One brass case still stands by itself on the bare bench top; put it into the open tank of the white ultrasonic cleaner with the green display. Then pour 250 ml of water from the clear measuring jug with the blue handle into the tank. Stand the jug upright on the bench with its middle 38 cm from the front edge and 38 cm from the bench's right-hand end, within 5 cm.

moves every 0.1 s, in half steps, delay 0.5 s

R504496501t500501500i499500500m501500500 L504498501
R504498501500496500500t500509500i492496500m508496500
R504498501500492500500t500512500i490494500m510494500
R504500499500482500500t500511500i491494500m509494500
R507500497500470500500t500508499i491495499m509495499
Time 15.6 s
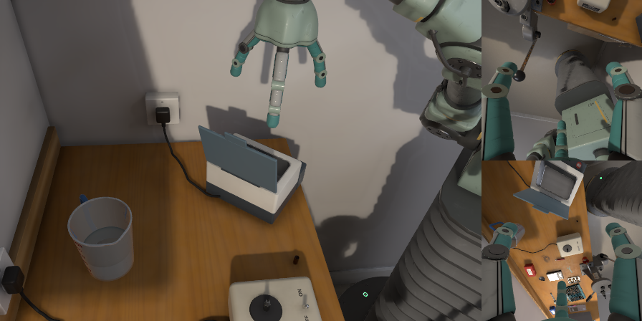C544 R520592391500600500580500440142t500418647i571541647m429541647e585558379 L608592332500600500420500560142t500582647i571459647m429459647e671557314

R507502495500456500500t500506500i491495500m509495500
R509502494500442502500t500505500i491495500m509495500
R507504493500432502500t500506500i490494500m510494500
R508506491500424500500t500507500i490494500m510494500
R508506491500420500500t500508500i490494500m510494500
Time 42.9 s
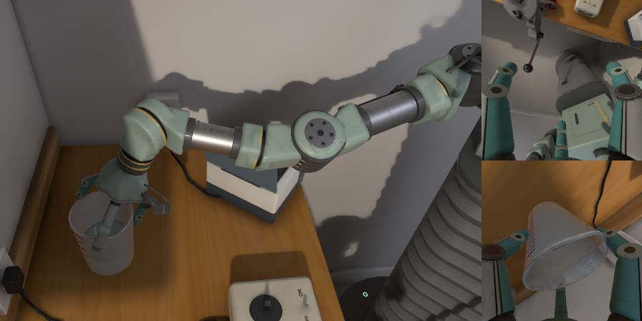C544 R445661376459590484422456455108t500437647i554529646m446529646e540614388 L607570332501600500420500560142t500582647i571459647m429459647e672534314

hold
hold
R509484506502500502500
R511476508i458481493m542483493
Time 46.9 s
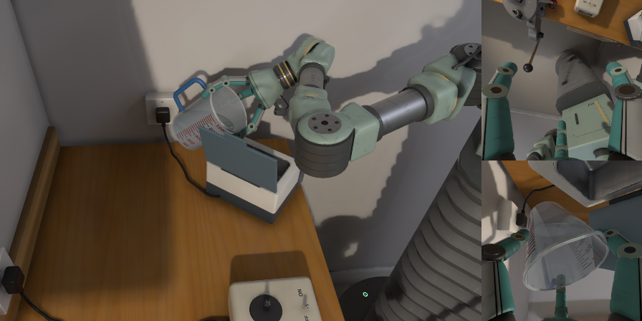C544 R499644441417553481495460409108t500438647i555529646m446529647e543612383 L607570332501600500420500560142t500582647i571459647m429459647e672534314

hold
hold
hold
R504494501e503504492
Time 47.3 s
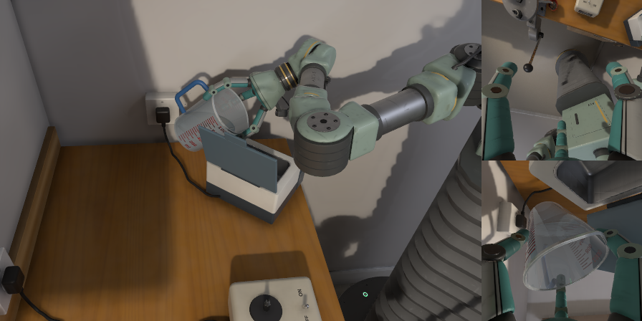C544 R499644441417553481496460408108t500438647i555529646m446529647e543611383 L607570332501600500420500560142t500582647i571459647m429459647e672534314

Re503504492
hold
hold
R506494501
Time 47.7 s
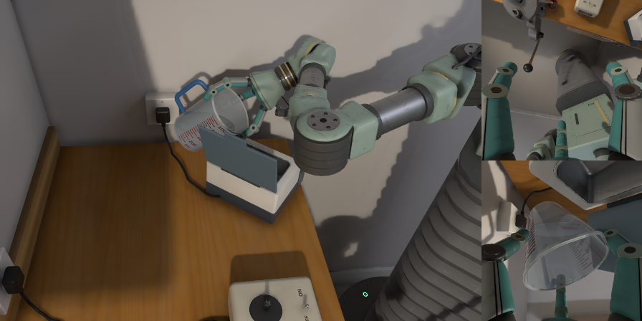C544 R499644441417553480496460408108t500438647i555529646m446529647e543611383 L607570332501600500420500560142t500582647i571459647m429459647e672534314

hold
Rt500524499i456484493
hold
hold
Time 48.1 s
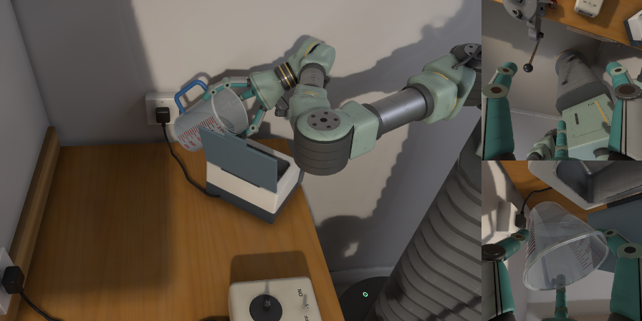C544 R499644441417553480496460409108t500438647i555529646m446529647e543611383 L607570332501600500420500560142t500582647i571459647m429459647e672534314

hold
hold
hold
hold
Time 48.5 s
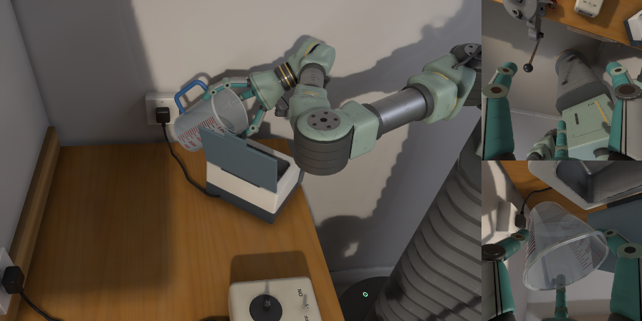C544 R499644441417553480496460408108t500438647i555529646m446529647e543611383 L607570332501600500420500560142t500582647i571459647m429459647e672534314

hold
hold
R506496501501502506500
R508498499504502511500
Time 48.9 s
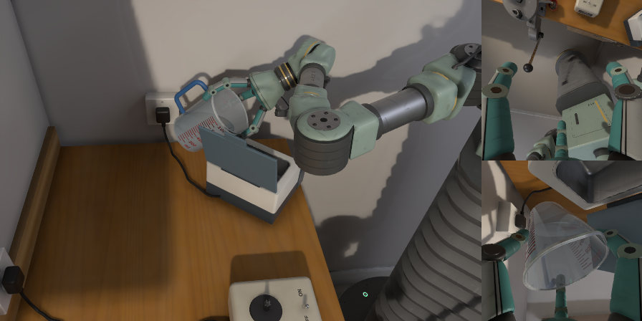C544 R499644441417553480496460408108t500438647i554530646m446529647e543611383 L607570332501600500420500560142t500582647i571459647m429459647e672534314

R511502498507502516500
R513504498509504520500m543484493
R513508498510504524500
R513508498510504524500
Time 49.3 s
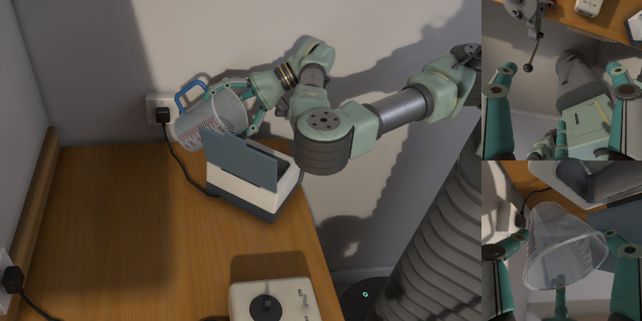C544 R499644441417553480496460408108t500438647i554530646m446529647e543612383 L607570332501600500420500560142t500582647i571459647m429459647e672534314

R513506498508504522500
R511502498507502519500
R510500500505502517500
R510498500505500515500
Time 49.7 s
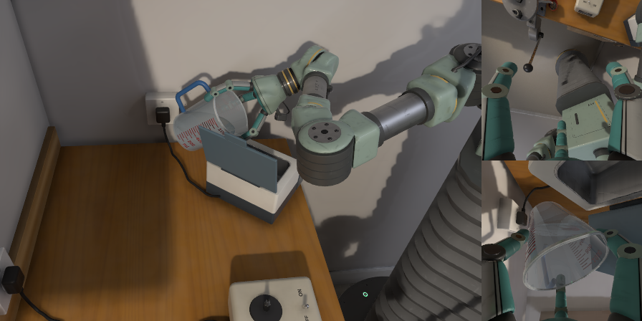C544 R499645440413546484498463407108t500438647i554530646m446529647e546619380 L607570332501600500420500560142t500582647i571459647m429459647e672534314

R510498500506500513500t500528498i456476490m543477490
R510498500504500513500t500531496
R510498500504500513500
R508498499504500513500
